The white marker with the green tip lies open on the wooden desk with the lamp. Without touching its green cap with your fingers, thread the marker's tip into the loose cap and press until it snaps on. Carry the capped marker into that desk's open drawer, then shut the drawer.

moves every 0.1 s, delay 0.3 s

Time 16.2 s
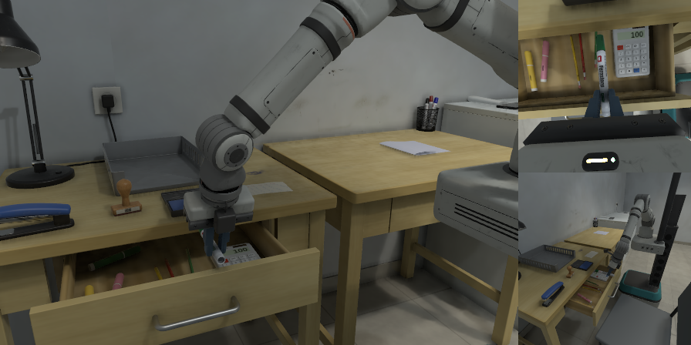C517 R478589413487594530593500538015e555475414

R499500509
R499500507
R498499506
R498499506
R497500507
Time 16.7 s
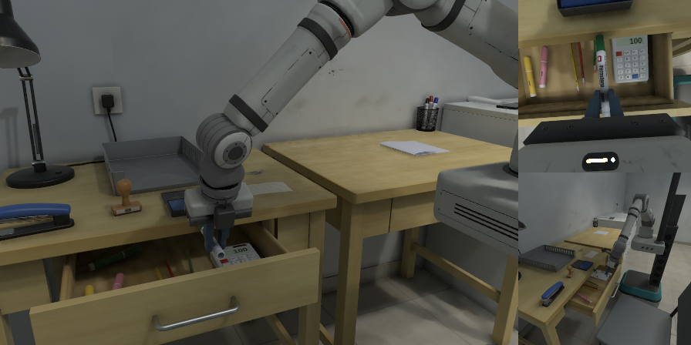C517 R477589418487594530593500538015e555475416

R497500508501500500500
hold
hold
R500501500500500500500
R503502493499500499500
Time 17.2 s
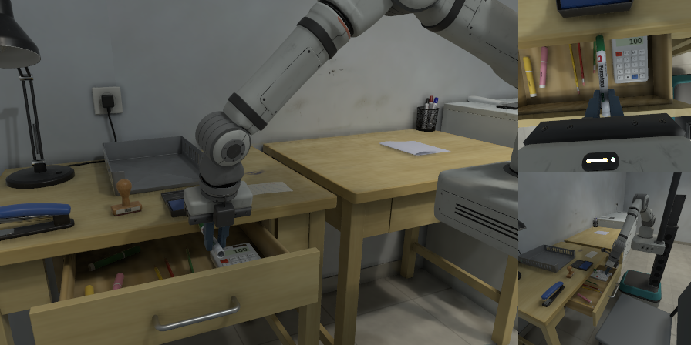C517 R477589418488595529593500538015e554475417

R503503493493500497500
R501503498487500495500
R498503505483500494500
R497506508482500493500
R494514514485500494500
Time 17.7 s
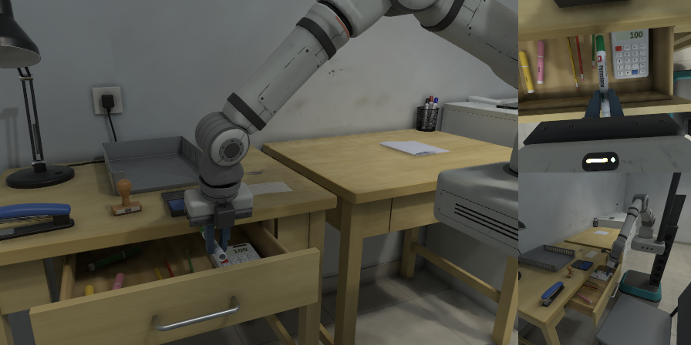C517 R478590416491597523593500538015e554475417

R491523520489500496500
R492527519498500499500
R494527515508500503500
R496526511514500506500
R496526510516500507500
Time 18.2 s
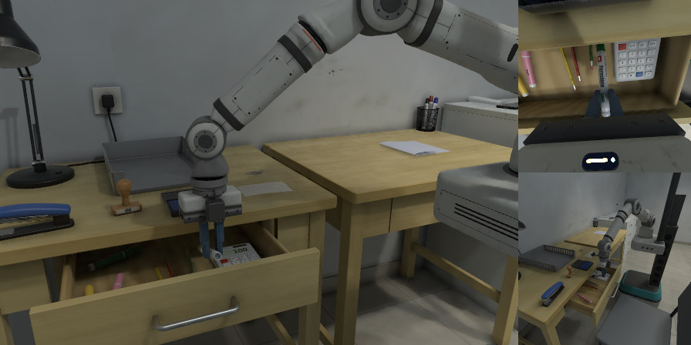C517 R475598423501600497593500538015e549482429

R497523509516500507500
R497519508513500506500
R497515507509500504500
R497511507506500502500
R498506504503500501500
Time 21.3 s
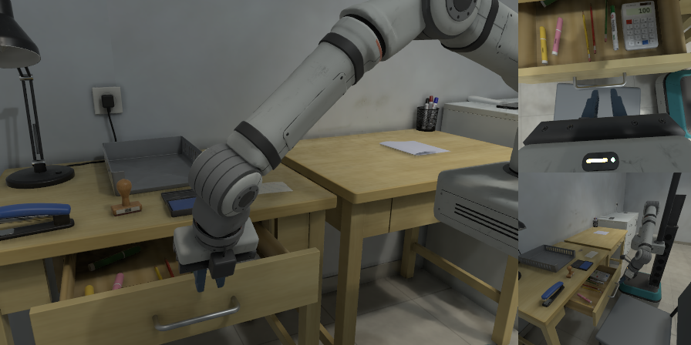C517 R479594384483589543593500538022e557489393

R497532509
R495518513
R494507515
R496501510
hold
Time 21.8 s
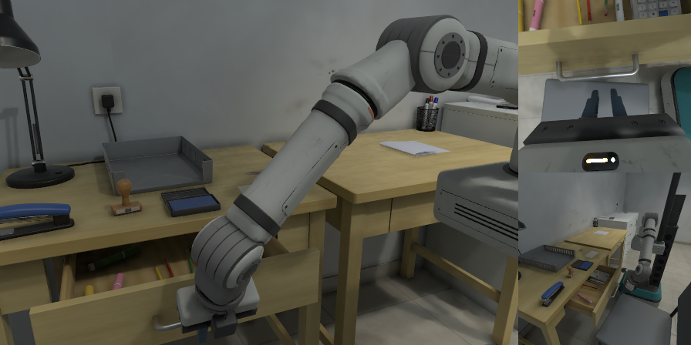C517 R478612384483588544593500538022e554502391

hold
R497499506
R494500514
R492500520
R490500526
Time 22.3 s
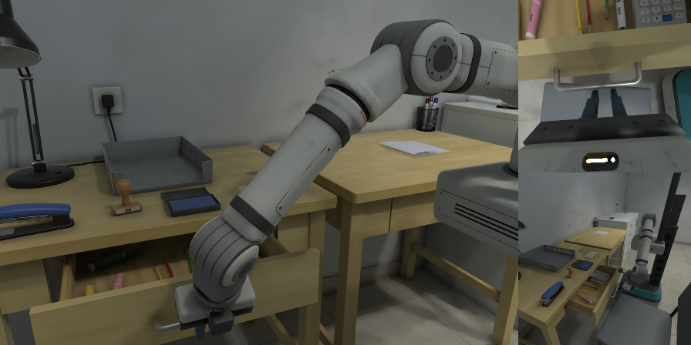C517 R477613388482588543593500538022e553503394

R486499536
R483499543
R482499547
R481499548
R481499548
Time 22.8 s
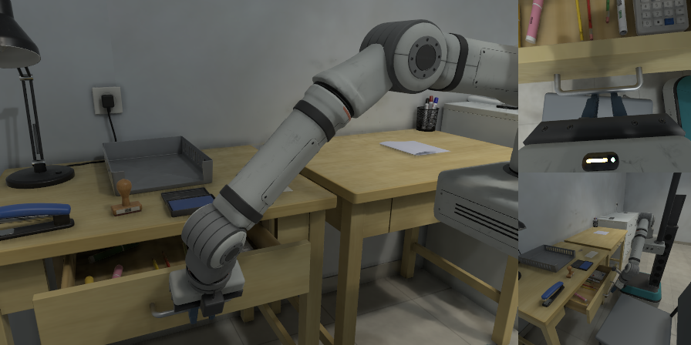C517 R472613400482589543592500538021e550503400

R482499547
R484499542
R486499536
R490499527
R493499520
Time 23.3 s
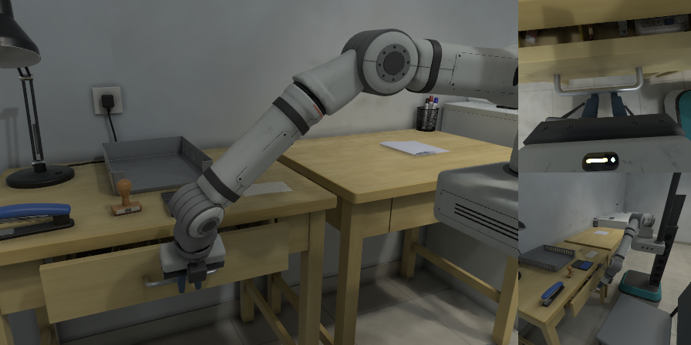C517 R462613423483589543592500538022e546505413

R494499517
R494499516
R495499516
R495499514
R497499510
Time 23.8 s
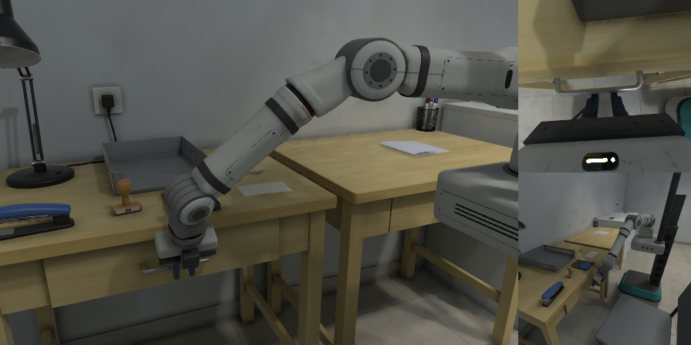C517 R458613433482589543592500538022e544508420

R498499509
hold
hold
R501492500501501501540
R505485490501501501540
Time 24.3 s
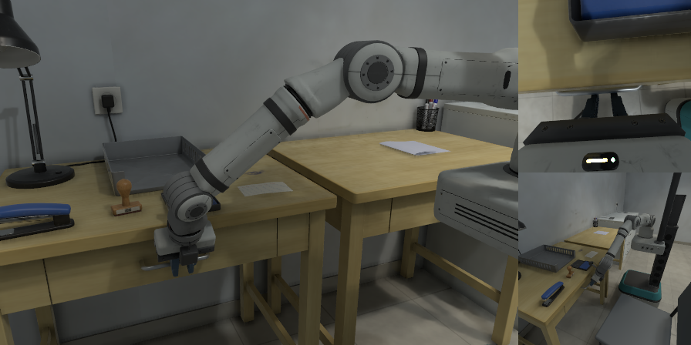C517 R457613435482589542592500539022e543509422

R509477477501501501540
R512476470501500500540
R511482474500500500532
R508486482
R504493490
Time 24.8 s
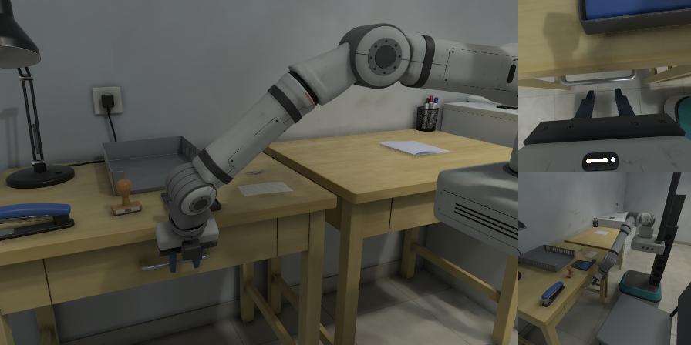C517 R460607429482588543593500538042e545503419

hold
hold
hold
hold
hold
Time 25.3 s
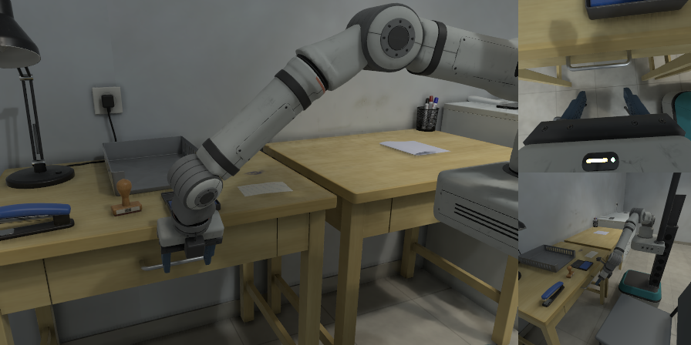C517 R462602423482588543593501538070e547496415

hold
hold
hold
hold
hold
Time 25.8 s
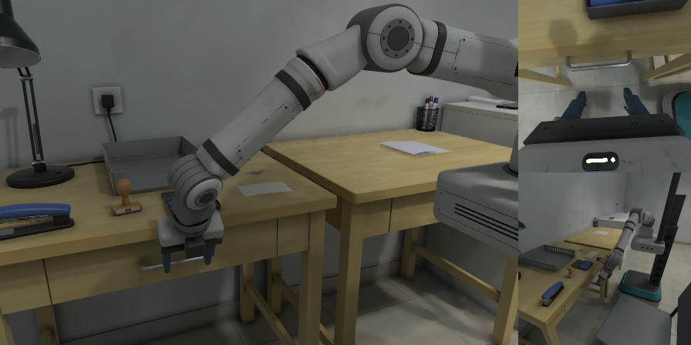C517 R462602423482588543593500538070e547497415

hold
hold
hold
hold
hold
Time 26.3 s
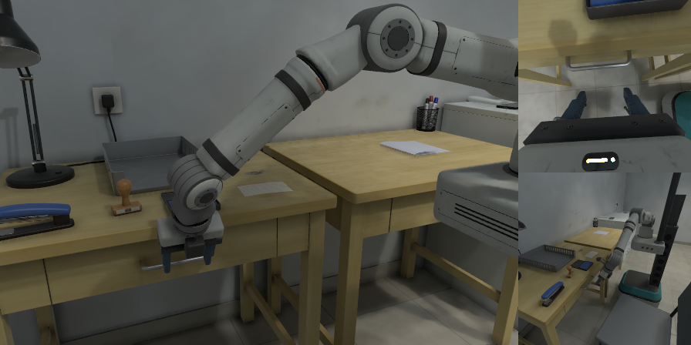C517 R462602423482588543593500538070e547497415

done
